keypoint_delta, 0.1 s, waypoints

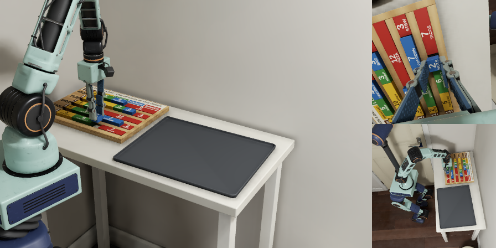R -285 772 1572, -1 100 0, -51 -1 -86, 25. Base. Camera 845, 1 46 89, 100 -1 0

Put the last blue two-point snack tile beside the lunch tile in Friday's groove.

R498510500495500491505500509 B500500500
